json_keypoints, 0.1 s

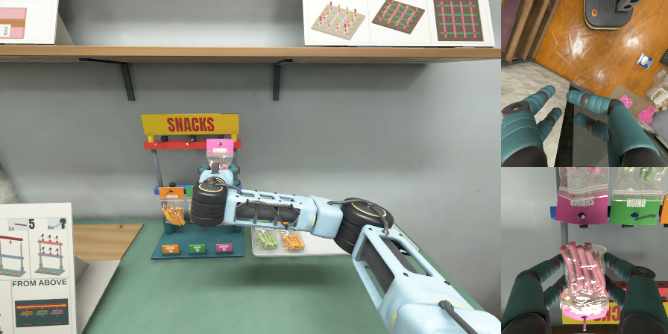R 632 -285 283, 83 -52 -18, 53 85 0, 43, tips 18 -29 131, 19 30 132, -19 29 131, -19 -29 131. L 301 523 207, -10 -1 -100, -100 1 10, 18, tips 19 -15 116, 19 -49 131, -19 -43 131, -19 -7 118. Base. Head -34 24. Camera 129 -51 548, 76 -51 -41, -56 -83 0
{"right": {"points": [532.1, -222.5, 304.5, 615.7, -311.7, 283.3, 649.0, -258.5, 283.4], "thumb": [18.4, -28.9, 131.3], "index": [18.6, 30.1, 131.6], "middle": [-18.6, 28.8, 131.3], "ring": [-18.6, -28.7, 131.3]}, "left": {"points": [312.3, 523.9, 326.2, 281.8, 522.9, 208.6, 319.7, 522.5, 204.9], "thumb": [18.6, -14.5, 115.8], "index": [18.6, -48.8, 131.3], "middle": [-18.6, -42.5, 131.0], "ring": [-18.6, -7.4, 118.2]}, "base": [0.0, 0.0, 0.000], "head": [-0.594, 0.420]}

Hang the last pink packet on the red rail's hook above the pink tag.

{"right": {"points": [544.9, -230.6, 299.2, 629.5, -318.9, 280.0, 661.3, -268.0, 280.0], "thumb": [18.4, -28.0, 131.2], "index": [18.6, 28.1, 131.3], "middle": [-18.6, 28.1, 131.3], "ring": [-18.6, -28.4, 132.0]}, "left": {"points": [312.2, 523.9, 326.2, 281.6, 522.9, 208.6, 319.5, 522.5, 204.9], "thumb": [18.6, -14.3, 116.5], "index": [18.6, -48.4, 131.7], "middle": [-18.6, -42.9, 131.7], "ring": [-18.6, -7.3, 118.2]}, "head": [-0.592, 0.421]}
